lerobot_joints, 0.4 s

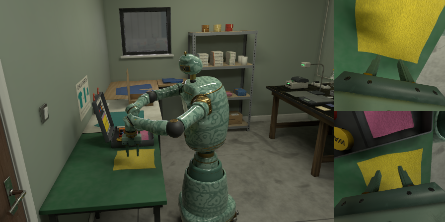R joints 95 -11 -90 59 -129 107 -52, 510 110 85, 0 0 -100, -100 3 0, 47. L joints 92 55 -85 99 118 -107 -15, 519 305 87, 0 0 -100, -100 4 0, 47. Torso joints 258. Base. Camera 436 1666 803, -9 -94 -32, -99 10 -3
{"right_j1.pos": 95.4, "right_j2.pos": -11.5, "right_j3.pos": -90.1, "right_j4.pos": 59.1, "right_j5.pos": -129.3, "right_j6.pos": 107.1, "right_j7.pos": -51.9, "right_grip.pos": 42, "left_j1.pos": 92.2, "left_j2.pos": 55.3, "left_j3.pos": -85.2, "left_j4.pos": 98.9, "left_j5.pos": 118.4, "left_j6.pos": -106.6, "left_j7.pos": -14.8, "left_grip.pos": 42, "t1.pos": 258.0, "forward.pos": 0.0, "left.pos": 0.0, "turn_left.pos": 0.0}

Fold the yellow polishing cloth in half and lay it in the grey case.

{"right_j1.pos": 87.3, "right_j2.pos": -12.9, "right_j3.pos": -90.5, "right_j4.pos": 54.6, "right_j5.pos": -133.9, "right_j6.pos": 101.8, "right_j7.pos": -51.4, "right_grip.pos": 42, "left_j1.pos": 83.7, "left_j2.pos": 54.7, "left_j3.pos": -85.2, "left_j4.pos": 97.4, "left_j5.pos": 108.7, "left_j6.pos": -98.0, "left_j7.pos": -19.4, "left_grip.pos": 42, "t1.pos": 258.2, "forward.pos": 0.0, "left.pos": -0.1, "turn_left.pos": 0.0}
